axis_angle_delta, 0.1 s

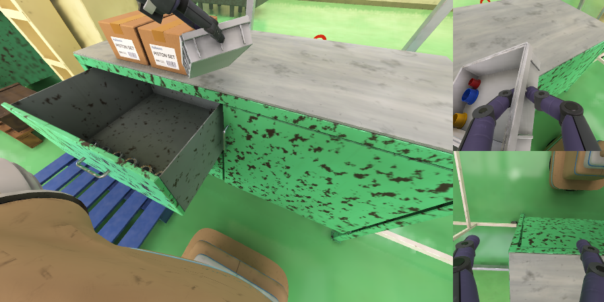R 355 -464 266, 0 0 -100, 0 100 0, 126, tips 0 -74 146, 0 74 147. L 454 205 182, 65 -49 -59, -54 -84 10, 0, tips 0 3 145, 0 -11 147. Camera 131 33 280, 55 26 -79, 43 -90 0

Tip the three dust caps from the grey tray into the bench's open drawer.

right position: 0.0 0.0 0.0; rotation: 0.38 -0.92 0.12 0.1
left position: -0.7 0.8 0.1; rotation: -0.36 -0.93 0.00 0.6; thumb: 0.0 -1.7 -0.9; index: 0.0 3.8 -2.7
